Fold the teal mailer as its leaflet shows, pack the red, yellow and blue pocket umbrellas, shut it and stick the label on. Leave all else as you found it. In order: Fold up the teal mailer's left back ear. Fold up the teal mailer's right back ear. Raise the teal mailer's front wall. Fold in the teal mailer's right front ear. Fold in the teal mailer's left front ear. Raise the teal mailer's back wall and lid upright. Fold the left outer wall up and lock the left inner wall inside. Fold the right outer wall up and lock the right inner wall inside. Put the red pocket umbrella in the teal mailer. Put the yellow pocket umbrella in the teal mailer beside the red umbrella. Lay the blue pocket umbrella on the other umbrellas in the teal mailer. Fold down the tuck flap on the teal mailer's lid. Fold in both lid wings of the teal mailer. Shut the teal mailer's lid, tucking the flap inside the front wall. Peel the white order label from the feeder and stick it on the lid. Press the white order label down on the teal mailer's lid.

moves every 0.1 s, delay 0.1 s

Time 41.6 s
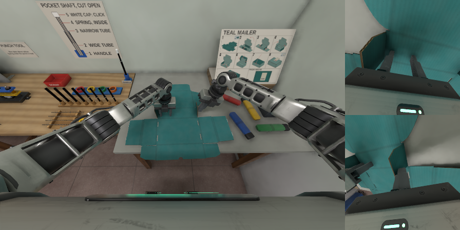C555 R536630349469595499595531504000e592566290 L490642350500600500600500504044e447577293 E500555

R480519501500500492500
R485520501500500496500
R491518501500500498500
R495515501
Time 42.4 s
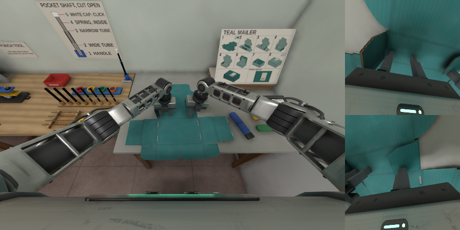C555 R526637347480598499598520504000e582568294 L490642349500600500600500505044e447577292 E500555

R503492463501499502500 L500489494
R505501456503496502500e532501477
R507505455507492503500e534500473 L503498494498498500500
R507505456513486504500e535499467 L506497485495496499500
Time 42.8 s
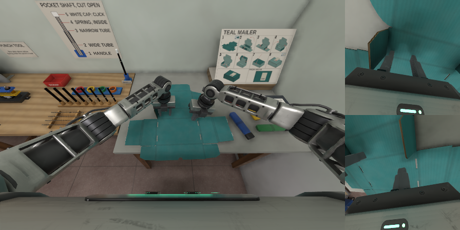C555 R528632333477597502597522508000e595567286 L490638347500600500600500505044e444578292 E500555

R506505455517482505500e535497463 L510496476492493498500
R505505455518481506500 L511497472490491498500
R504504455518481506500 L512499471489490498532
R504503455518482505500 L512502471488490498500
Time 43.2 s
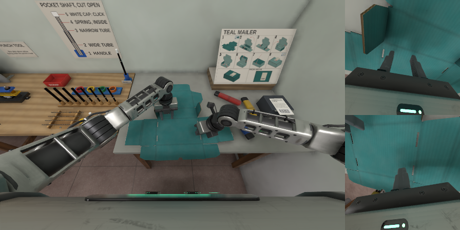C555 R531634313468593518590524536000e611566270 L494637338503599489599499514044e445580290 E500555

R501503455518482505500 L511506472489491498500
R498504455518482505500 L510509477491492499500
R497508457518481505500 L508509484494495499500
R497514462518481506500 L504505493497498500500
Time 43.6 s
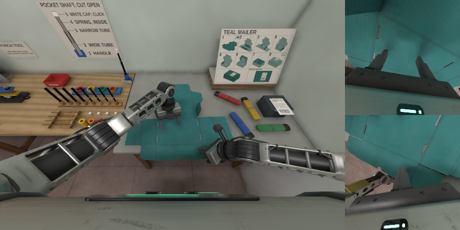C555 R532636293454583531574516565000e620563253 L498639327508596474596500528076e447584286 E500555

R497525473517483505500 L500504498
R497537488515486504500 L499507500
R498534501510490503500 L499511500
R499517511 L500511501
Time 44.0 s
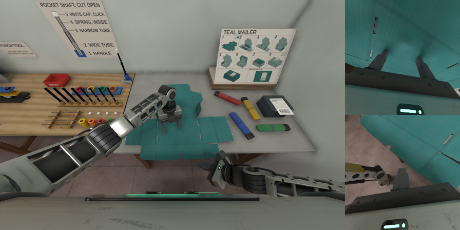C555 R530646281439570537554502584000e620567241 L499641325508596472595500530076e448585285 E500555

R500504514501499500500 L500513501500500500500
hold
hold
hold
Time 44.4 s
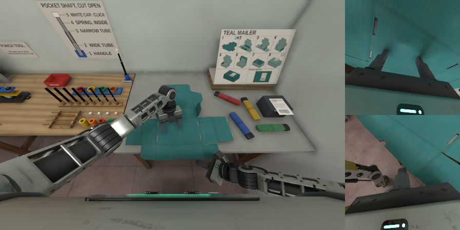C555 R530651285437568538551499586000e618570243 L499642325509596472595500530076e449584286 E500555

R500500502
hold
R500496503
R500489505
R500481507
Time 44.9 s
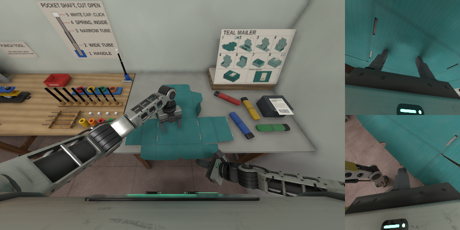C555 R530649286437568538551499586000e618569244 L499642325509595472595500530076e448584286 E500555

R499476510
R499472515 L500514500
R498471521499500499500
R497474526499500498500
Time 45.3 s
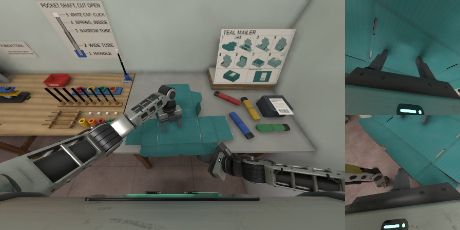C555 R530639289438569537551500586000e621563248 L499642326509596472595500531076e448584286 E500555

R497481529499500498500e499486527
R497489530499500498500e496490527
R498497531499500498500e494495524
R495500532
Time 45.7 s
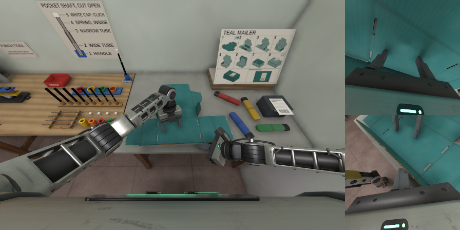C555 R529631300440572536551500586000e622556258 L500642326509596473595500531076e449584286 E500555

R490500533
R488502529
R491507521
R496509513
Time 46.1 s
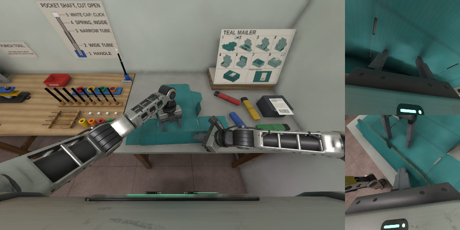C555 R527632311441573535551500586000e618556268 L500642326509596473595500531076e449584286 E500555

R498506507
R500501500500497499500
R503495492498494497500
R511495484497490494500
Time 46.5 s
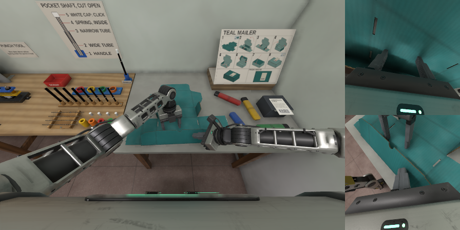C555 R526633311441573533548499588000e617556270 L500642326509596473595500531076e449584286 E500555

R523502478496486490500
R526505476496484489500
R522501478495483488500e501472510
R517491481495482488500e501476506
